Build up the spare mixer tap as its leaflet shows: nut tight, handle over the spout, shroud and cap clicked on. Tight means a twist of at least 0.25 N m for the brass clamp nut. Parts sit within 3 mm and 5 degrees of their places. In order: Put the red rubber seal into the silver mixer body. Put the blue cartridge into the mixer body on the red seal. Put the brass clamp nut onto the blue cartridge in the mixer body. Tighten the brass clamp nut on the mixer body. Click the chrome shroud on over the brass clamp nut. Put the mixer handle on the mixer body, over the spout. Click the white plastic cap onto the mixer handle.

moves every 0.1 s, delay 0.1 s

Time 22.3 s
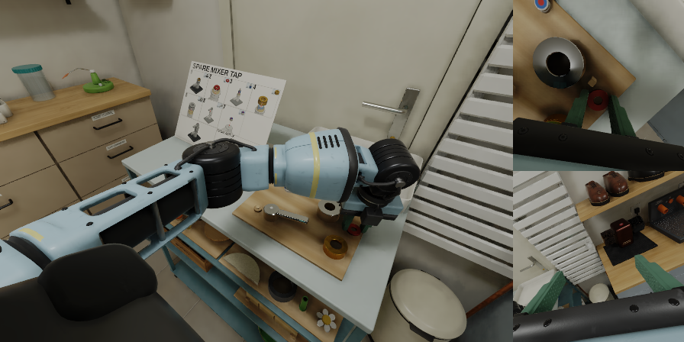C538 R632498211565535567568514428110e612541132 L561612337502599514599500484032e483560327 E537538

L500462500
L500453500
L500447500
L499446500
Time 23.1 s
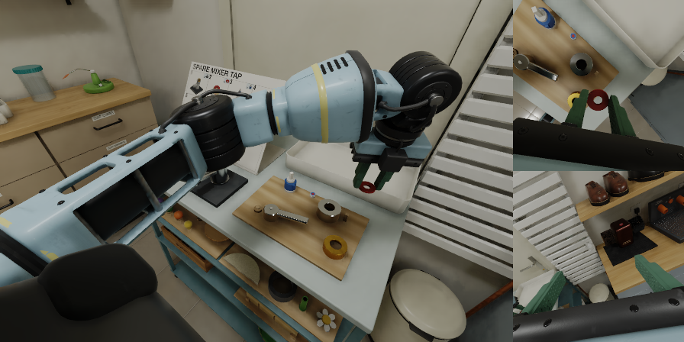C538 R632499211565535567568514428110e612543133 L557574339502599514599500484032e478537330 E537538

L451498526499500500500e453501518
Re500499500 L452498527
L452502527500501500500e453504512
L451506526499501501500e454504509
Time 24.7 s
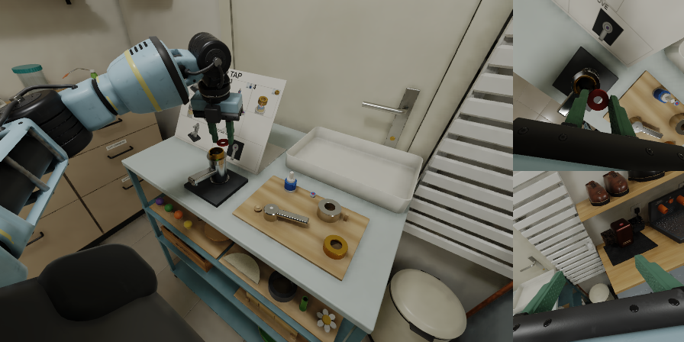C538 R632498211565535567568514428110e612541132 L476578383503599513598500480032e413543333 E537538

L493512504
hold
hold
hold
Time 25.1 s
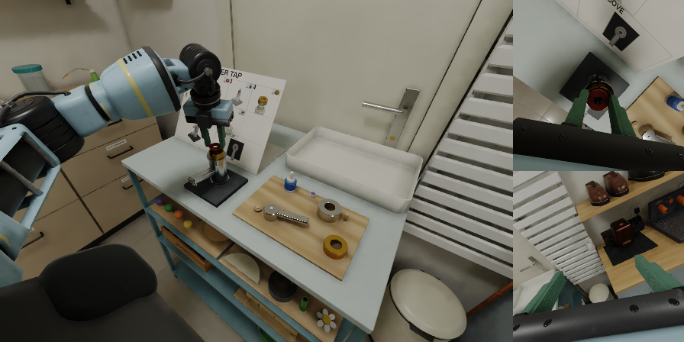C538 R632498211565535567568514428110e612541132 L473582385503599514598500480032e411544333 E537538

L501503498
L501507497
L501507497
L501505499
hold
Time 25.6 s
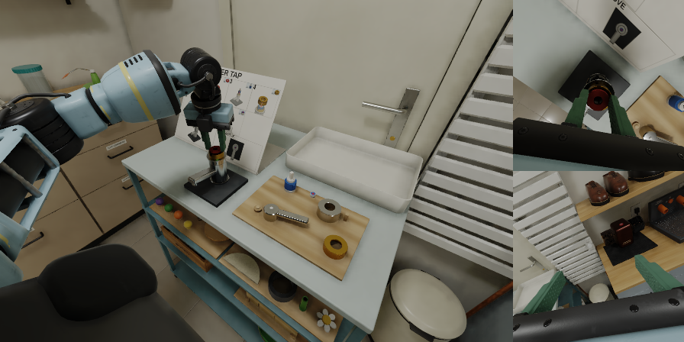C538 R632498211565535567568514428110e612541132 L473585384502599514598500480032e411545332 E537538

L500501500
hold
hold
L500500500500500500514
L500500500500500500510
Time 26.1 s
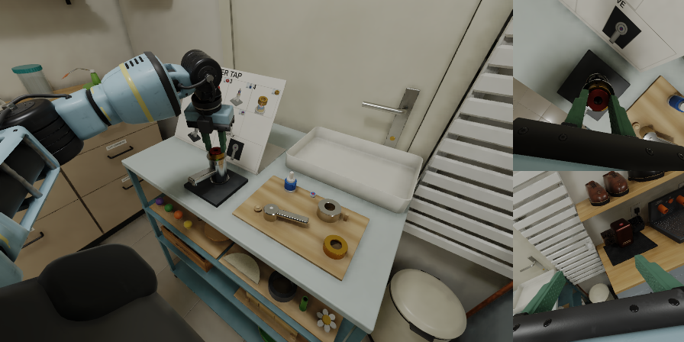C538 R632498211565535567568514428110e612541132 L473585384503599514598500480034e411545332 E537538

hold
hold
hold
hold
L504492499500499499506
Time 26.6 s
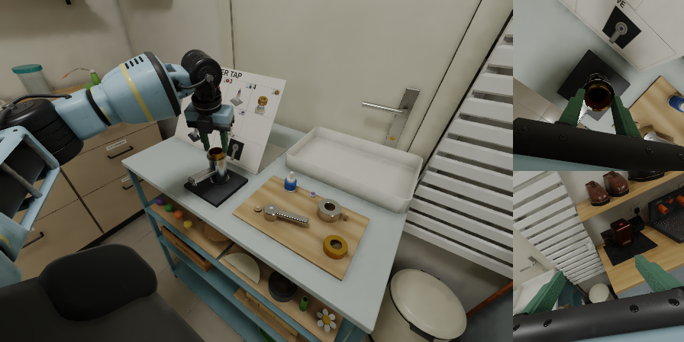C538 R632498211565535567568514428110e612541132 L473585384503599514598500480042e411545332 E537538

L511485498501497499500e507491503
L525485495503492500500
L538491493504488500500
L546498491505487499500
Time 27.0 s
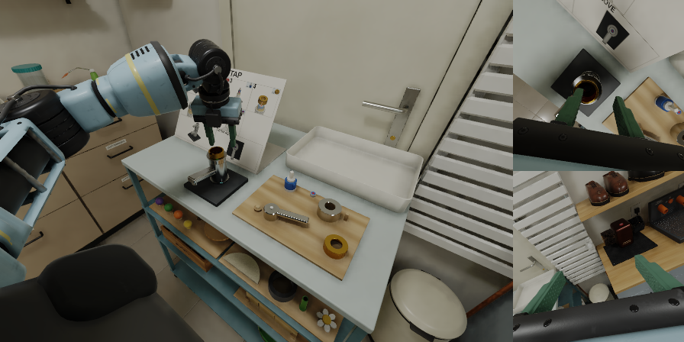C538 R632498211565535567568514428110e612541132 L483579382502598517600500491048e418542335 E537538

L547503491506486500500
L547506491506485500497
L548507491506485500500
L548509490505485500500
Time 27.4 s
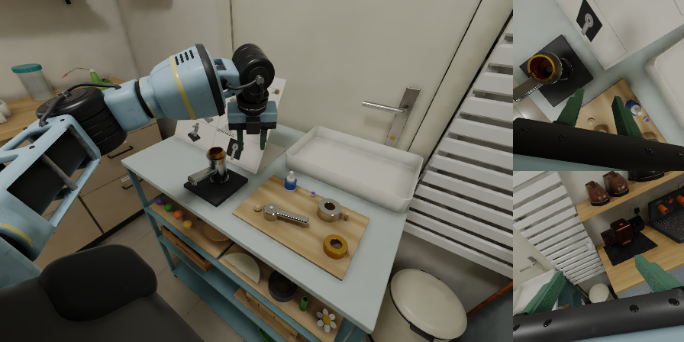C538 R632498211565535567568514428110e612541131 L501581378498597524599500510045e430542338 E537538

L547511490505485501500
L543516491505487501500
L537519492505489501500
L525520494503492501500
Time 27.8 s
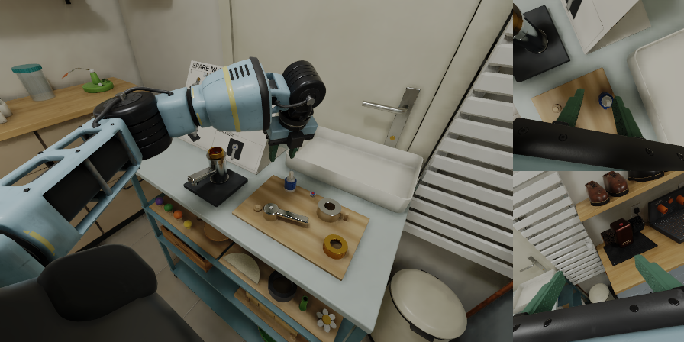C538 R632498211565535567567514428110e611541131 L522588374489595530595500532045e454544338 E537538

L513518497502495500500
L505511499
hold
L500500500
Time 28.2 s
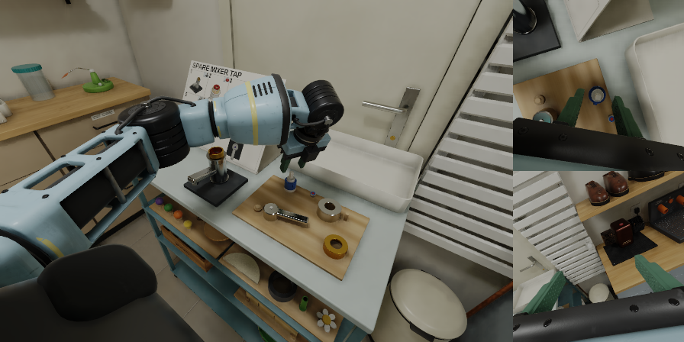C538 R632498211565535567568514428110e612541131 L526593373488594532593500537045e458547337 E537538

hold
L500501500500500500479
L500507501
L500514502
L500517502500500501500
L500516501
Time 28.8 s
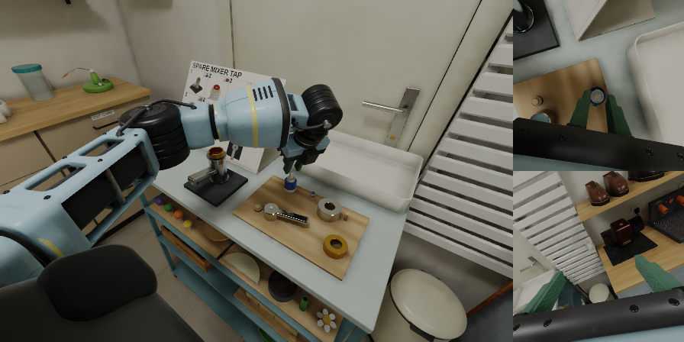C538 R632498211565535567568514428110e612541132 L526596374488594532593500537024e458548337 E537538

L500510500
hold
hold
L500500500500500500476
